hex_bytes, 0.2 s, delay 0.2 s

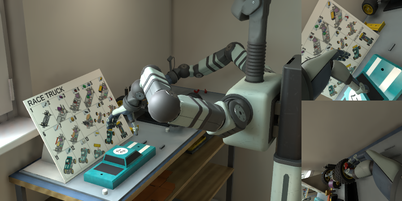R -11 666 2011, -52 -6 -85, -70 60 39, 5, tips 12 30 104, 20 48 105, 5 47 105, -8 36 47. L -105 658 1483, 0 100 -1, 78 -1 -63, 81, tips 13 16 99, 17 -95 101, 4 -96 102, -11 -96 99. Base. Camera 772, 0 35 94, 100 1 0

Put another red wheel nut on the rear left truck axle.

7BE83280C800800800FFF800800800800800800800800800800800800800800800800800800000800800800800800800800800800800800800800800800
